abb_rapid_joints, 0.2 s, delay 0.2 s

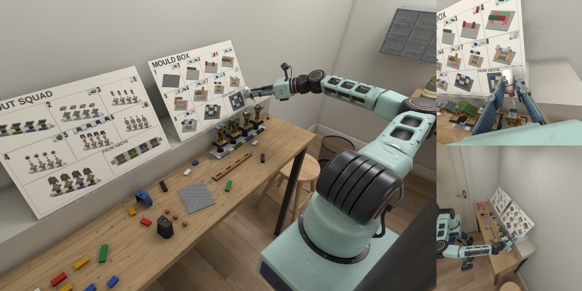R joints 94 89 84 86 -29 35 -67, 616 -342 177, 85 38 -37, 40 -92 -1, 25. Torso joints 383. Base. Camera -35 394 635, 60 -51 -61, -64 -77 1
MoveAbsJ [94.0,88.7,84.4,85.6,-28.9,35.4,-66.8], vmax, fine, tool0;
g_MoveTo 24.8;
Set_torso [383.0];
Set_base [0.0,0.0,0.0];

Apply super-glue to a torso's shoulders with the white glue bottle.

MoveAbsJ [94.4,89.2,84.2,85.7,-29.0,35.3,-67.3], vmax, fine, tool0;
g_MoveTo 22.2;
Set_base [0.0,0.1,0.0];
